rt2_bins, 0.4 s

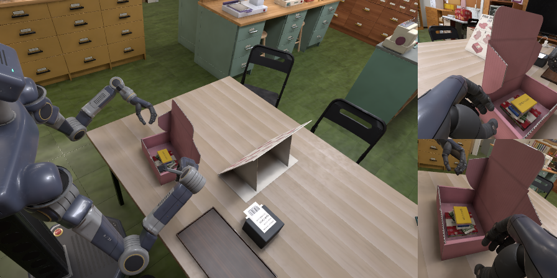R 496 -159 136, -14 29 -95, 63 76 14, 31, tips 15 24 125, 21 69 125, 4 69 126, -12 70 122, -27 72 109. L 502 197 130, -16 -72 -67, -93 34 -14, 14, tips 16 -34 123, 21 -61 124, 4 -64 124, -12 -64 122, -28 -66 109. Base. Camera 197 -702 992, 43 55 -71, 85 -52 11

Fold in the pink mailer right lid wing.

0 144 106 132 160 153 93 173 128 128 128 128 128 128 128 128 128 128 128 128 128 128 128 101 117 125 164 106 88 225 127 135 131 128 125 130 128 128 129 128 128 128 128 128 128 128 128 128
